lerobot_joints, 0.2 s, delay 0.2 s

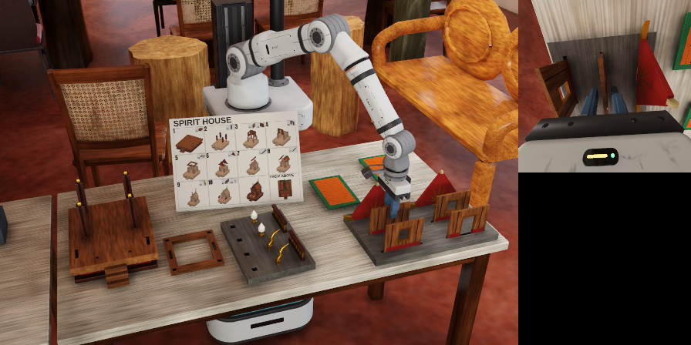R joints -26 59 79 0 42 115, 635 277 96, 0 0 -100, -100 -1 0, 24. Torso joints 608. Base. Camera 1901 -465 1105, -82 22 -52, 27 96 -2
{"j1.pos": -25.8, "j2.pos": 59.4, "j3.pos": 78.6, "j4.pos": -0.3, "j5.pos": 42.2, "j6.pos": 115.3, "grip.pos": 22, "t1.pos": 607.7, "forward.pos": 0.0, "left.pos": 0.0, "turn_left.pos": 0.0}

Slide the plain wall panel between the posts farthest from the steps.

{"j1.pos": -25.8, "j2.pos": 59.4, "j3.pos": 78.7, "j4.pos": -0.3, "j5.pos": 42.2, "j6.pos": 115.3, "grip.pos": 0, "t1.pos": 607.7, "forward.pos": 0.0, "left.pos": 0.0, "turn_left.pos": 0.0}
